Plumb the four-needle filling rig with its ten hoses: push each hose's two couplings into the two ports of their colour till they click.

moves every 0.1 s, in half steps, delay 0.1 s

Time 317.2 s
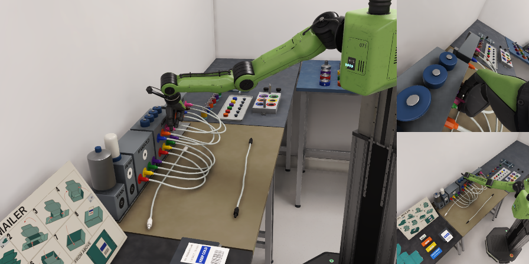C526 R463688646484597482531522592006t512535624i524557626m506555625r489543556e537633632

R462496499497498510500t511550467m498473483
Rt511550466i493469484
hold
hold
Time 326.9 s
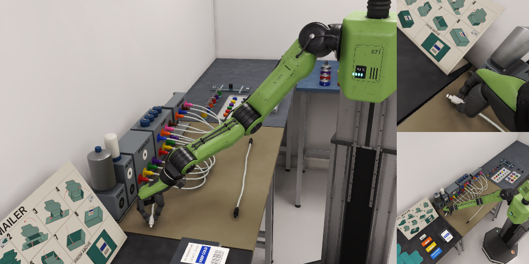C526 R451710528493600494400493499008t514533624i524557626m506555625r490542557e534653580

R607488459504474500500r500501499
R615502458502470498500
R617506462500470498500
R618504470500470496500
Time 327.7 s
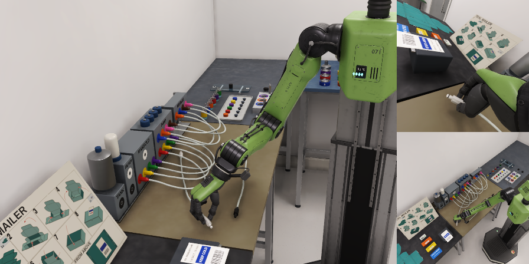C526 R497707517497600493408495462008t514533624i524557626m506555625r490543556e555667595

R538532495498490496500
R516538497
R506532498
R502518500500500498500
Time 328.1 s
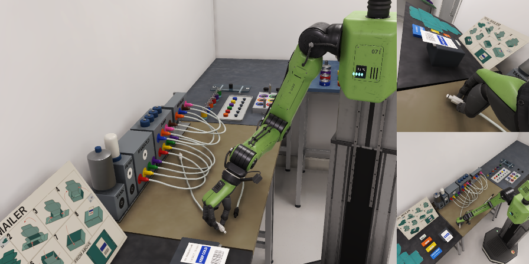C526 R504714516500600492410496456008t514533624i524557626m506555625r490543556e561670597

hold
R500500500
hold
Rt503523492i498488495m500491495r500500501
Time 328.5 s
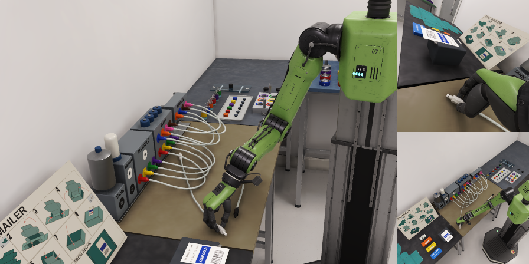C526 R505715516500600492410497456008t514533624i524557626m506555625r490543556e562670597

Rt502511497i499497498m500499498r500499504
Rt501498500i500507499m500509500r500500507
Rt500493500i500510499m500511500r500500507
Rt500491501i500509500m500511501r500499505
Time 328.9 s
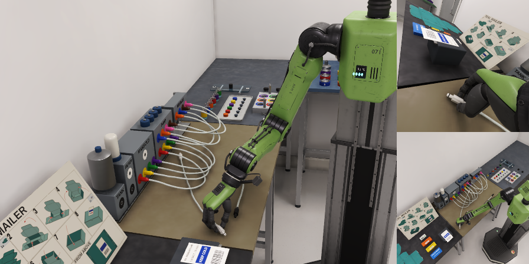C526 R505715516500600492410497456013t515533624i524561625m506561625r490542561e562670597

Rt500494500i500505500m500505500r500498503
Rt500498500i500501500m500501500
Rr500499501
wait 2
R500484500500500502500
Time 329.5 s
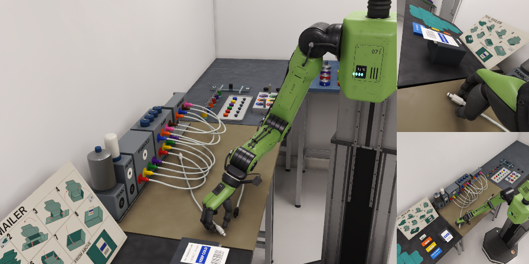C526 R505715516500600492410497456027t515526624i524568625m506568625r490540566e562670597

R498458500500502502500
R495440520500508504500
R488436553502516506500
R482442589502526506500
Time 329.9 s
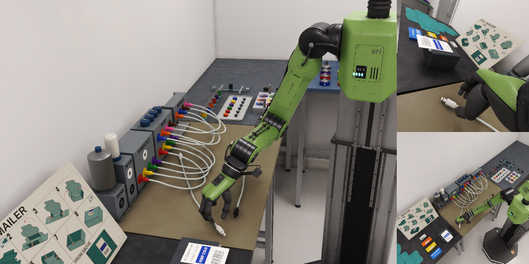C526 R504706519497600492409495460027t515526624i524568625m506567625r490540566e560669598

R478450613497534508500
R484454619495534510500
R494448612495532512500
R506446593493526510500
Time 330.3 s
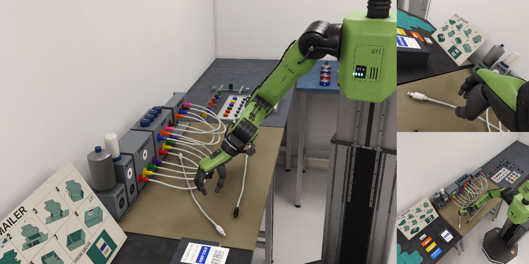C526 R500695542489599492402488482027t515526624i524568625m506567625r490540566e550658620

R513452567493520508500
R513468539496512506500
R507486517
hold
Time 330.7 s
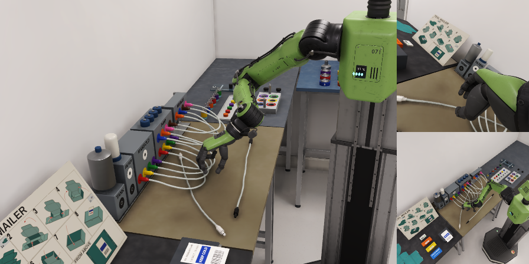C526 R502686555483598489402482495027t515526624i524568625m506567625r490540566e540639636

R500500498500500500500
hold
R500500500
B500500498
B500500492
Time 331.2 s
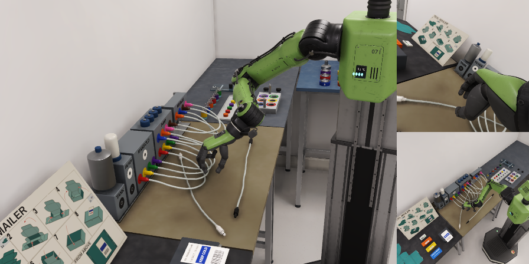C526 R502686555483598489402482495027t515526624i524568625m506567625r490540566e539638636

B500500484
B500500475
B500500467
R500500502 B500500459
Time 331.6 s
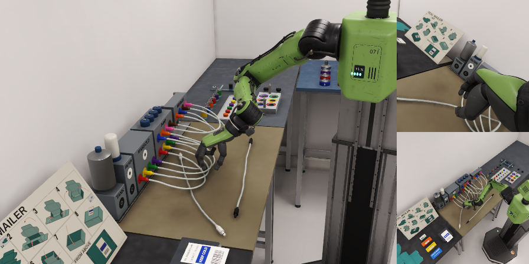C526 R500686562482598490402482500027t515526624i524568625m506567625r490540566e542638640

B500500452
R502500502 B500500445
B500500439
B500500433
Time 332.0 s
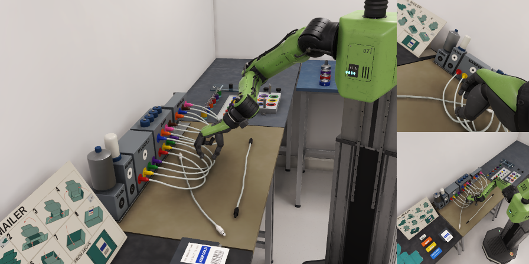C526 R499686583481598493403482515027t515526624i524568625m506567625r490540566e551637653

R500500500500502500500 B500500428
B500500424
B500500421
R500498502 B500500418
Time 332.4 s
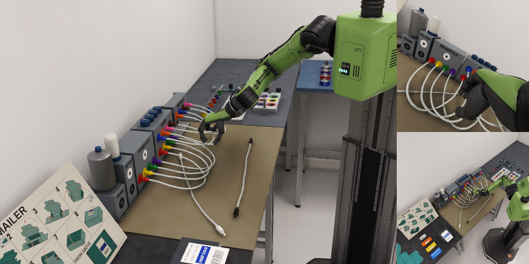C526 R503686612480598497408482536027t515526624i524568625m506567625r490540566e568638669

B500500416
B500500415
B500500416
B500500417
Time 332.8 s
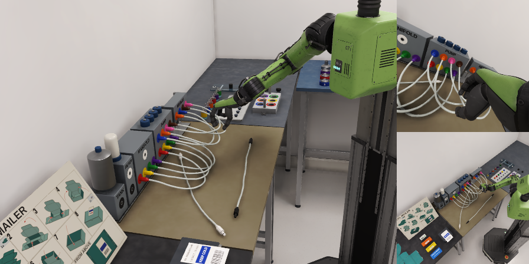C526 R514686645480598502420482557027t515526624i524568625m506567625r490540566e591637684

B500500418
B500500420
B500500423
B500500428
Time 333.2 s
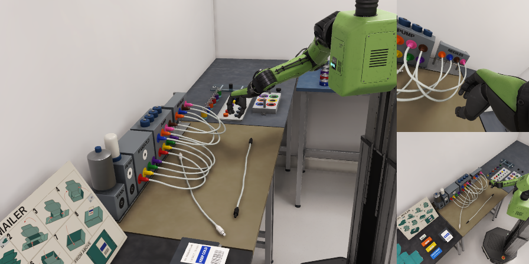C526 R533686672481598507436482575027t515526624i524568625m506567625r490540566e617637692

R500500498 B500500433
B500500439
B500500445
B500500452
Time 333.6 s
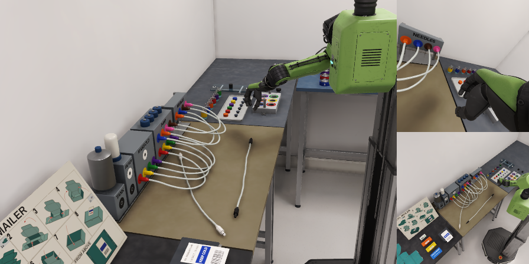C526 R553686690483598510452482586027t515526624i524568625m506567625r490540566e640637693

R498498500 B500500459
B500500467
R498500498 B500500475
R498500498 B500500484
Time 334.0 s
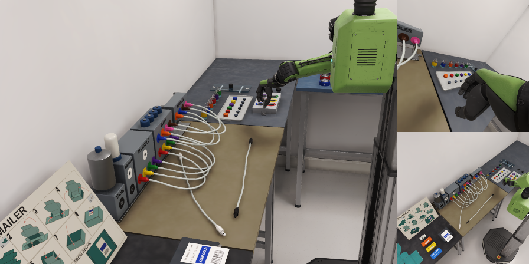C526 R566686699484598512462482591027t515526624i524568625m506567625r490540566e654637692

R498500498500498500500 B500500492
B496500497
B488500498
B477500497
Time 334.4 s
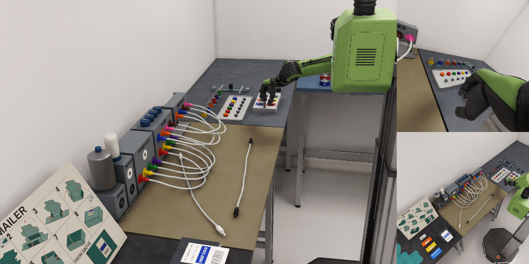C526 R569686701484598513463482591027t515526624i524568625m506567625r490540566e658638691

R506496498 B466500494
B456500492
B447500490
B441501489
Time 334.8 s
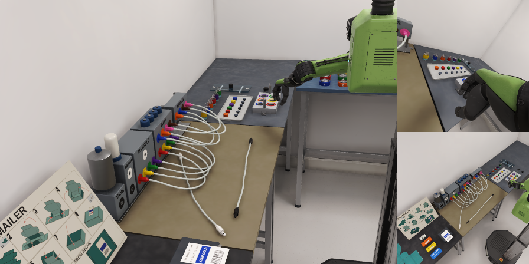C526 R586686699484598513465482592027t515526624i524568625m506567625r490540566e672638688

B436501488
B433501488
B431501489
B432501488
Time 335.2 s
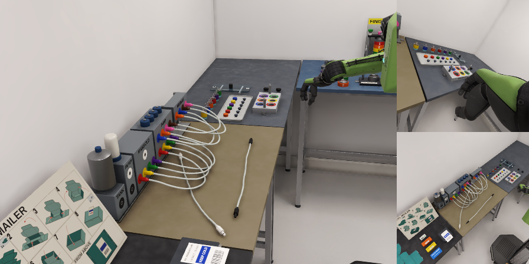C526 R618686694485598514468482593027t515526624i524568625m506567625r490540566e702638681

B435501489
B440500490
B446500491
B454500492
